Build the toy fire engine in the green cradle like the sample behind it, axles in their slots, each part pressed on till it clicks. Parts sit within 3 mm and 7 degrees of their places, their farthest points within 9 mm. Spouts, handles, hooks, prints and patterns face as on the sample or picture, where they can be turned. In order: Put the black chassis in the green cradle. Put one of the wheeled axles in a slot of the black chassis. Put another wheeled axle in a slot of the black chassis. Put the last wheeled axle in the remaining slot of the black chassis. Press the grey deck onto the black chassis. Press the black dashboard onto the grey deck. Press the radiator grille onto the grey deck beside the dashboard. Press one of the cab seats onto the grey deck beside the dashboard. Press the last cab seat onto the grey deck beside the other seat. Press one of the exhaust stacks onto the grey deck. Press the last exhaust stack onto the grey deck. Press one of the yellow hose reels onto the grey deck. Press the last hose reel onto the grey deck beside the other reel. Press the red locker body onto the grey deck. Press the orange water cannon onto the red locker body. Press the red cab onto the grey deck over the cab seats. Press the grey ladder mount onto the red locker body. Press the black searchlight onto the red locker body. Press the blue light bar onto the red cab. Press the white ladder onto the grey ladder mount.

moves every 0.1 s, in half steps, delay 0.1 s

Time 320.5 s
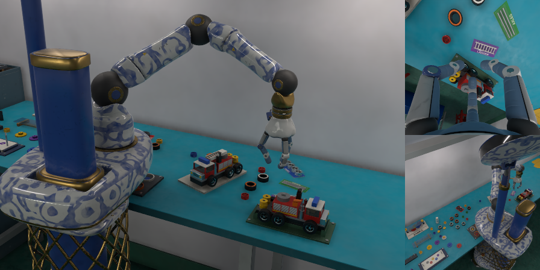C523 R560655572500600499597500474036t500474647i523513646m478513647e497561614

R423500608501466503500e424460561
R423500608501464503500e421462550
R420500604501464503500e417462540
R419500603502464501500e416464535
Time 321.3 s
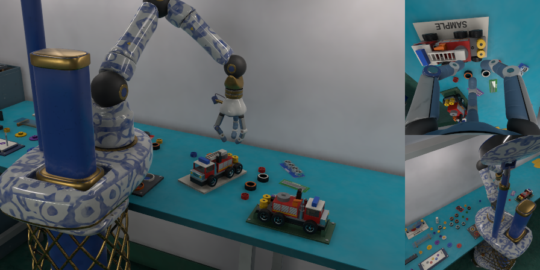C523 R526655615501600499597500524036t500474647i523513646m477513647e462545633

R412500595502464501500e422482508
R410500594502466501500
R408500593499466502500
R408500590499466502500
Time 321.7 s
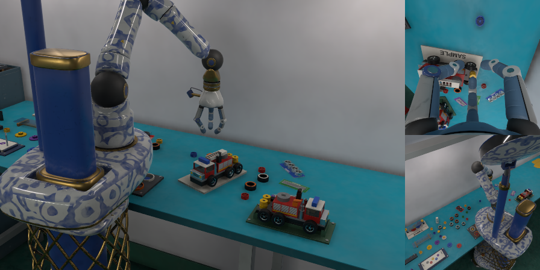C523 R508655635501600499588500548036t500474647i523513646m477513647e445540634

R408500590502466501500
R406500589502466501500e437496497
R405498586501464503500e438502499
R403498585501464503500e443504500
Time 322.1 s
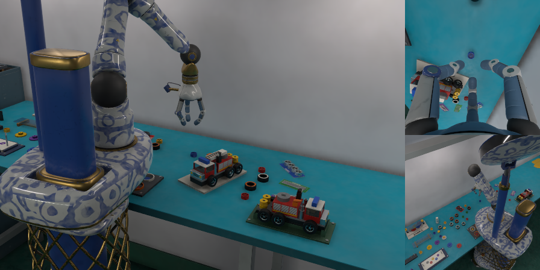C523 R489655654501600499573500569036t500474647i523513646m477513647e431538634

R403500583502466501500
R401500582502466501500
R399498581500464500500
R400498579500464500500
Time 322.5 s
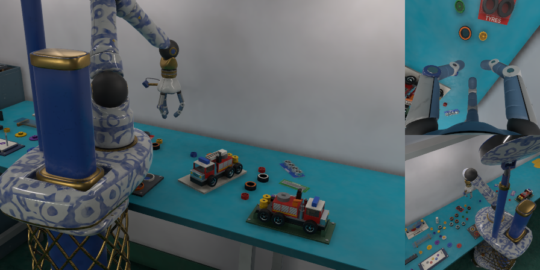C523 R468655672501600499553501585036t500474647i523513646m477513647e419540634

R397500577502466501500e452520507
R397500577502466501500
R395498576502466501500
R394498573502464501500
